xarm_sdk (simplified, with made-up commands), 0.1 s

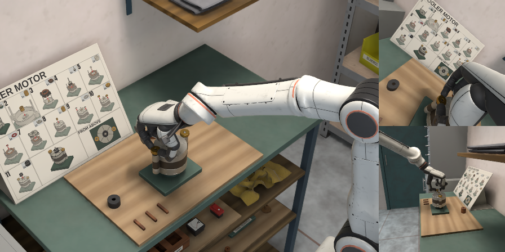R 652 39 132, 6 -2 -100, 99 -9 6, 8, tips 23 46 154, 25 86 156, 9 65 89, -14 60 80, -31 60 72. Camera -165 944 1325, 46 -59 -67, -78 -63 2
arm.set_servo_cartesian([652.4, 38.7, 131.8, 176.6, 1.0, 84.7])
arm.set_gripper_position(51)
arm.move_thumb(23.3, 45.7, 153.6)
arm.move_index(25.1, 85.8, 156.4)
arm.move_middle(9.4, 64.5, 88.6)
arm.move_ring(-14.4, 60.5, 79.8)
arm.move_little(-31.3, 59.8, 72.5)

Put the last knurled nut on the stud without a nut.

arm.set_servo_cartesian([652.5, 39.3, 131.8, 176.7, 1.2, 84.8])
arm.set_gripper_position(64)
arm.move_thumb(23.2, 44.6, 153.7)
arm.move_index(24.7, 87.8, 156.5)
arm.move_middle(9.4, 64.6, 88.5)
arm.move_ring(-14.3, 59.7, 79.6)
arm.move_little(-30.7, 59.8, 72.4)
